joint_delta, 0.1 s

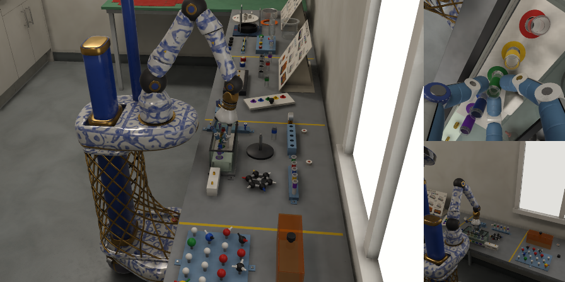R joints -20 26 -27 133 15 35 -20, 343 -36 108, -18 -3 -98, 98 0 -18, 17, tips 0 -16 146, 15 7 147, -15 8 147. Torso joints 582. Base. Camera 520 -1665 1173, -11 83 -55, 99 12 -1

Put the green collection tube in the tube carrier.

R500499500502500498500512t500491501i504502500m496502500 B500500500
